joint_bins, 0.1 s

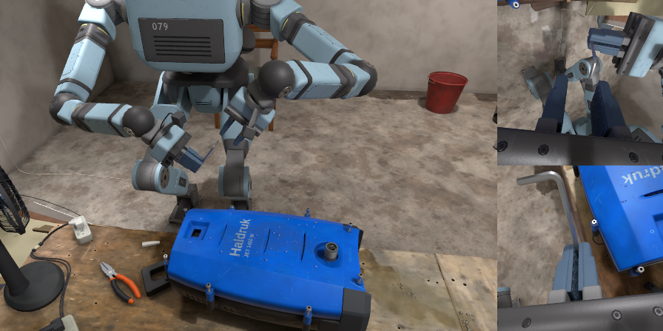R joints 54 7 -60 81 -109 53 -25, 630 154 234, 14 81 -57, 98 -17 0, 3. L joints 63 45 -52 92 -79 89 -147, 626 248 326, -10 -57 -82, -14 -81 57, 28. Torso joints 152. Camera 1342 374 742, -81 -10 -57, -12 99 -1

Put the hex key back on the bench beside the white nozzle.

132 134 127 133 127 138 136 0 126 136 132 130 132 131 124 77 128
